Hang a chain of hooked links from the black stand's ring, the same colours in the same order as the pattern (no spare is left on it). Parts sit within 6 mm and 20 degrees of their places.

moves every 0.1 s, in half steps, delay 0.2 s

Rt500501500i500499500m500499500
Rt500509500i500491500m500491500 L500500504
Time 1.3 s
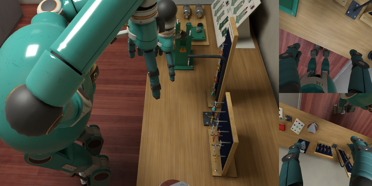C548 R498612366499600500469500595126t500425646i512574647m488574647e450590322 L514679444499600500531500405126t500575645i512426647m488426647e483633510

R500498500t500512500i500488500m500488500 L497500512
R500496500t500511500i500489500m500489500 L491500527
Rt500508499i500490499m500490499 L487500541
Rt500506500i500489500m500489500 L481500558
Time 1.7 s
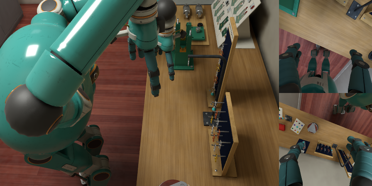C548 R498612366499600500469500595108t500436646i512562647m488562647e450590322 L513679447499600500531501405126t500575645i512426647m488426647e482633513

Rt500506500i500489500m500489500 L475500574
Rt500506500i500488500m500488500 L472500585
Rt500507500i500489500m500489500 L471500591
Rt500508500i500489500m500489500 L471500593
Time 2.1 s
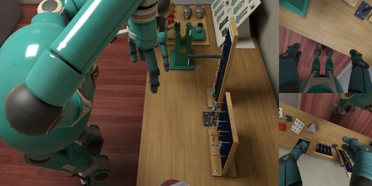C548 R498611366499600500469500595088t500444646i512549647m488549647e450590322 L508679462499600500531500405126t500575645i512426647m488426647e476634528

Rt500508500i500488500m500488500 L471500595
Rt500509500i500488500m500488500 L471500593
Rt500509500i500488500m500488500 L471502593
Rt500509500i500488500m500488500 L471502591
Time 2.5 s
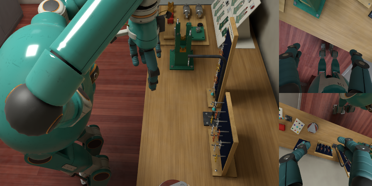C548 R498611366499600500469500595065t500453646i512535647m488535647e450590322 L502679482500600500531500405126t500575645i512426647m488426647e463635545

Rt500511500i500487500m500487500 L472500587
Rt500512500i500494500m500494500 L475500576e434492545
Rt500512500i500494500m500494500 L481500562
Rt500513500 L487500545
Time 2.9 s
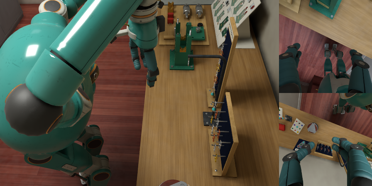C548 R498611366499600500469500595039t500466646i512522647m488522647e450590322 L496679501499600500531500405126t500575645i512426647m488426647e448635557

Rt500504499i500495499m500495499 L491500527
Rt500511496i500490497m500490497 L496500514
Rt500504499i500498499m500498499
Rt500511497i500495498m500495498 L500500500
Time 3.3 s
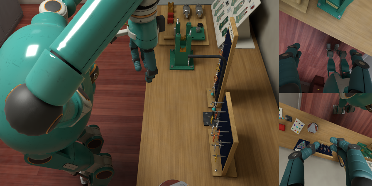C548 R498611366499600500469500595023t500477645i512517646m488517646e450590322 L493679508499600500531500405126t500575645i512426647m488426647e442634560

Rt500499502i500505502m500505502
hold
Rt500496502 B498502495
Ri500502500m500502500 B494507483
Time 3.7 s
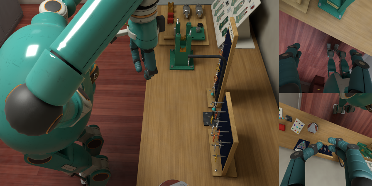C548 R498611366499600500469500595018t500481645i512517646m488517646e450590322 L493679508499600500531500405126t500575645i512426647m488426647e442634560

B489514466
B485521451
B481526440
B479529433
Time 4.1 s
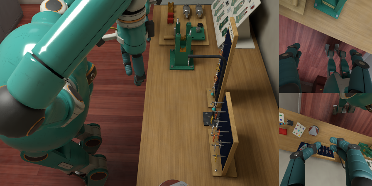C548 R486612361499600500478500598022t500480645i512519647m488519647e435590322 L495679503499600500522500402126t500575645i512426647m488426647e448634560

B479530432
B480528436
B483524445
B487519456
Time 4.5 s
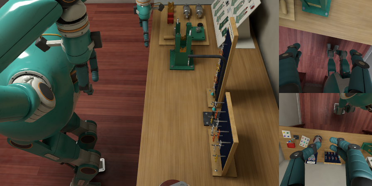C548 R459611357500600500498500600022t500480645i512519646m488519646e401590328 L496679494499600500502500400126t500575645i512426647m488426647e462634559

B492512472
B497504489
hold
hold
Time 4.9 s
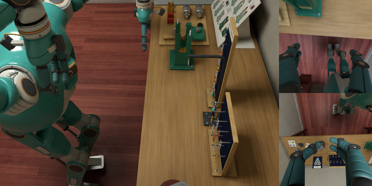C548 R447611357500600500507500600022t500480645i512519646m488519646e386590333 L496679490499600500492500400126t500575645i512426647m488426647e469634557

hold
hold
hold
hold
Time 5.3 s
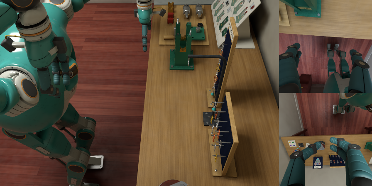C548 R447611356499600500507500600022t500480645i512519646m488519646e387590333 L496679490499600500493500400126t500575645i512426647m488426647e469634557

hold
hold
R502502502502498498500
R508504503504494498500
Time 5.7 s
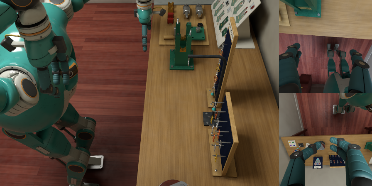C548 R447611356499600500507500600022t500480645i512519646m488519646e387590333 L496679489499600500493500400126t500575645i512426647m488426647e468634557

R512508501504490496500e502502496
R518510502507486495500e501504494
R521512506511482493500e501508490
R527516507513478491500e503512488
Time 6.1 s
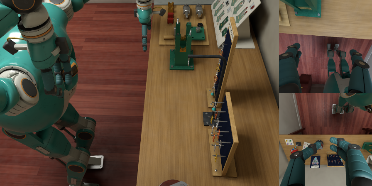C548 R451613357502600505498495600022t500480645i512519646m488519646e387590332 L496679490499600500493500400126t500575645i512426647m488426647e468634557

R531518508514476487500e504514486
R535520510516472484500e504516482
R541522513518468482500e506518481
R545522515518466480500e508518481
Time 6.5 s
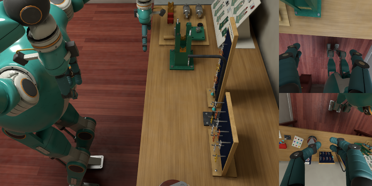C548 R457617359509598516481486597022t500480645i512519646m488519646e388593329 L496679489499600500493500400126t500575645i512426647m488426647e468634557

R548522518519464476500e510522479
R550520520519462472500e511524477
R554522522520462468500e513526475
R558520523518462464500e513528475
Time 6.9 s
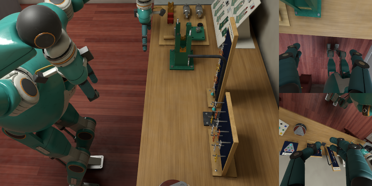C548 R467622364518592534452478585022t500480645i512519646m488519646e391598325 L496679490499600500493500400126t500575645i512426647m488426647e469634557

R560518523519462460500e515530476
R562516525517464456500e515532476
R564516525516466451500e517532476
R564514525514468449500e519534476
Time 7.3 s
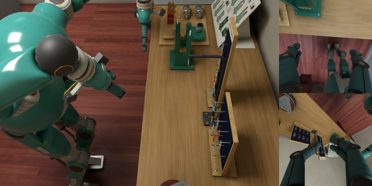C548 R480625370531579553425486565022t500480645i512519646m488519646e394604320 L496679489499600500493500400126t500575645i512426647m488426647e468634557

R565512526512470447500e523536478
R566512524510474445500e523536478
R566512520509480443500e522536480
R564510517505486440500e522536482
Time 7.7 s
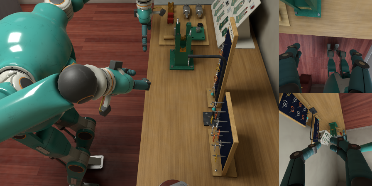C548 R495628376544558569412513546022t500480645i512519646m488519646e399612314 L496679490499600500493500400126t500575645i512426647m488426647e468634557

R565516516501490442500e526538483
R563512513499496441500e528538485
R561518511494502443500
R559520509490506445500
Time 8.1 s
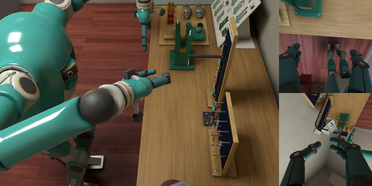C548 R509630379559533574422549540022t500480645i512519646m488519646e405620311 L496679489499600500493500400126t500575645i512426647m488426647e468634557

R558526505488510446500
R552530502484514450500e531538494
R548534502479520455500e529536495
R544538501477522459500e532536500
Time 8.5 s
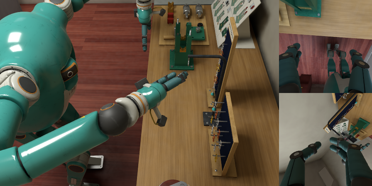C548 R522635381572513568451578538022t500480645i512519646m488519646e412629309 L496679489499600500493500400126t500575645i512426647m488426647e468634557

R540546501474522465500e534536500
R536550498469524470500e532532502
R530556499465526476500e534532504
R524554501462526480500e530532503
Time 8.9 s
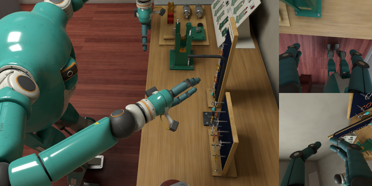C548 R531645381585503553480594526022t500480645i512519646m488519646e419637309 L496679489499600500493500400126t500575645i512426647m488426647e469634557

R518558502462524483500e532532506
R514562502459524487500e530532505
R510558503459522491500e531528510
R504558502458520495500e531526512
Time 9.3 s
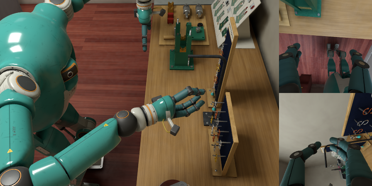C548 R536657381593504536495600500022t500480645i512519646m488519646e426645310 L496679489499600500493500400126t500575645i512426647m488426647e469635557

R500560504458518499500e527524509
R496558504459516503500e527524511
R493550505459514503500e525520511
R489552505461510506500e521522510
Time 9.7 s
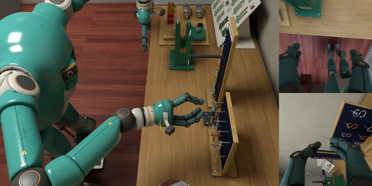C548 R536670381597511520495595470022t500480645i512519646m488519646e432650312 L496679489499600500493500400126t500575645i512426647m488426647e468634557

R489544505463508506500
R487544505465508506500
R487536505467506506500
R488532503471506507500
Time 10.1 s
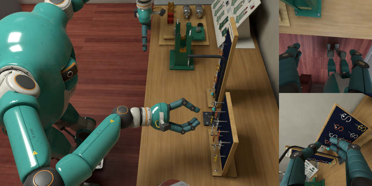C548 R533681382598519509489583445022t500480645i512519646m488519646e437654315 L496679489499600500493500400126t500575645i512426647m488426647e468634557

R488526503475504507500
R488524503479502506500
R490520501483502504500
R494514501487502505500
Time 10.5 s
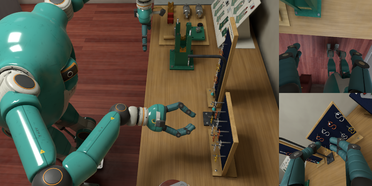C548 R530687382597525502484570430022t500480645i512519646m488519646e440656316 L496679489499600500493500400126t500575645i512426647m488426647e468634557

R496508502490502503500
R498504502
R498502500
R498502500500500502500
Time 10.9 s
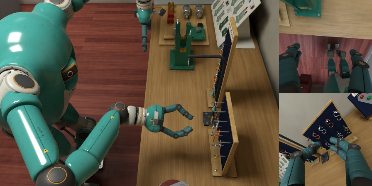C548 R529689382596527499482564425022t500480645i512519646m488519646e441656317 L496679489499600500493500400126t500575645i512426647m488426647e468634557

R500500500
hold
R502500500
R508502499
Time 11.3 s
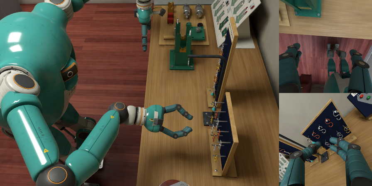C548 R529689382596527499481564425022t500480645i512519646m488519646e441656317 L496679489499600500493500400126t500575645i512426647m488426647e468634557

R518504500
R534508500
R548510500500498500500
R555512498
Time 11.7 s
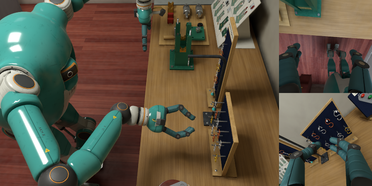C548 R533690382596527499481564425022t500480645i512519646m488519646e443657318 L496679489499600500493500400126t500575645i512426647m488426647e468634557

R553512498500498498500
R540510501
R524506501
R510502499
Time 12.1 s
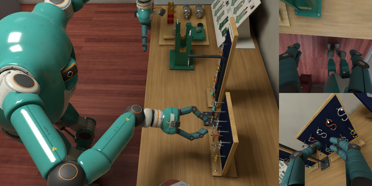C548 R544693382596527500483564425022t500480645i512519646m488519646e447660322 L496679489499600500493500400126t500575645i512426647m488426647e468634557

hold
hold
R500500500
hold
hold
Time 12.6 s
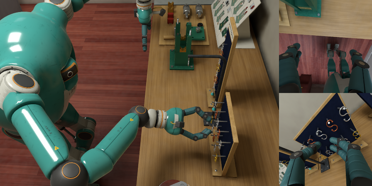C548 R545693382596527500483564425022t500480645i512519646m488519646e448660322 L496679489499600500493500400126t500575645i512426647m488426647e468634557

hold
R504500500
R508500501
R514500500502500502500
R520498498
R522498499502500500500
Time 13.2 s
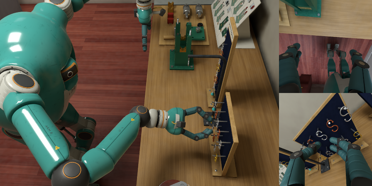C548 R547693382596527500482564425022t500480645i512519646m488519646e448660323 L496679489499600500493500400126t500575645i512426647m488426647e468634557

R520500500
R514500500
R508500499
R504500498
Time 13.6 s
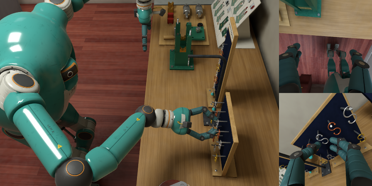C548 R551693382596527501482565426022t500480645i512519646m488519646e450660324 L496679489499600500493500400126t500575645i512426647m488426647e468634557

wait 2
Rt500504500i500496500m500496500
Rt500505500i500495500m500495500
Rt500505500
Rt500501500i500499500m500499500
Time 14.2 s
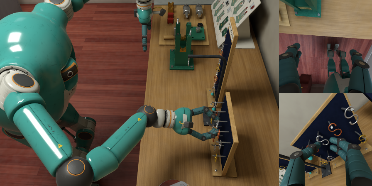C548 R552693382596527501482565426018t500482645i512517647m488517647e450660324 L496679489499600500493500400126t500575645i512426647m488426647e468634557

hold
hold
R500494500t500502500i500498500m500499500
R498490500
